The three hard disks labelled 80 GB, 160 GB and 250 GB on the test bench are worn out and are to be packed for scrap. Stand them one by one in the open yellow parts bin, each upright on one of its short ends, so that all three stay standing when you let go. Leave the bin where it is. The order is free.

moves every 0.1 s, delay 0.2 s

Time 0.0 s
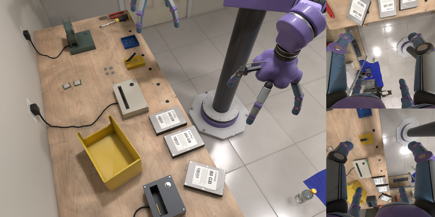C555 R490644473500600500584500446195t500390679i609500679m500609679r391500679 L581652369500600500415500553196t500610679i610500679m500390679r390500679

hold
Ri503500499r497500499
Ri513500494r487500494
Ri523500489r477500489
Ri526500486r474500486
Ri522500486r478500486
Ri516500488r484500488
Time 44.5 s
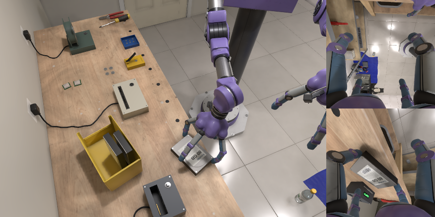C555 R536721359471592475563499423141t500419679i616500676m499579679r384500677 L616653351502600500406502535196t500610679i610500679m500390679r390500679

R497500507502507499500
R498500505501505499500t500512500m501481499
R499499503t500504500i500500499m500493500
R499499501501501500500t500499500m499501500
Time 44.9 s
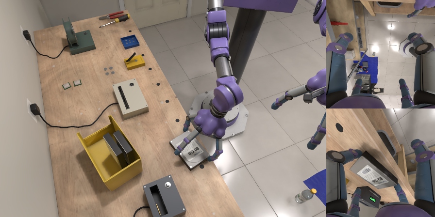C555 R535721362470593480554499416141t500419679i616500677m500579679r384500677 L616653351502600500406502535196t500610679i610500679m500390679r390500679

R500499500t500497500i501500499m498503500
Rt500496500m499504500
Rm499503500
Ri504500499m500504500r496500498
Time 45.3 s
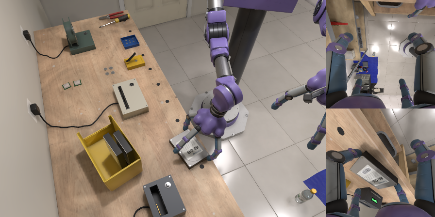C555 R535721362470593481552499415146t500416679i616500676m500582679r384500677 L616653351502600500406502535196t500610679i610500679m500390679r390500679

R500499500t500498500i516500492m500508500r485500492
R499493500501499500500i520500488r483500491
R499486500501497499500t500498500i519500488r479500487
R497481501501493498500t500498500i515500489r483500488
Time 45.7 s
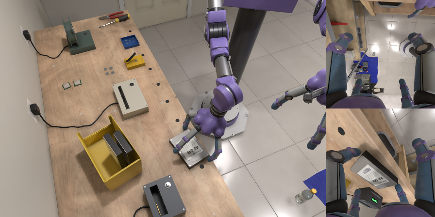C555 R535720362470593481552500415153t500413679i621500674m500586679r380500675 L616653351502600500406502535196t500610679i610500679m500390679r390500679

R494480503502488498500t500496500i511500491m500494500r486500490
R492482503503484498500t500503500m500488500
R492485503503483497500t500507500m500488500
R491489503503482497500t500511500m500488500
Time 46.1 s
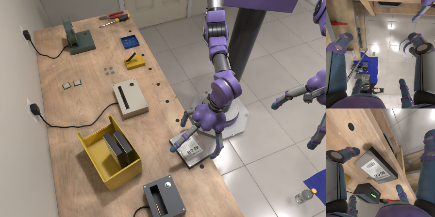C555 R533712363474594479564500423159t500410679i644500659m500588679r355500659 L616653351502600500406502535196t500610679i610500679m500390679r390500679

R491492503503481498500t500509500m500488500
R492495502503481499500t500507500m500489500
R492496502503481499500t500506500m500495500
R492497503503482499500t500507500m500497500
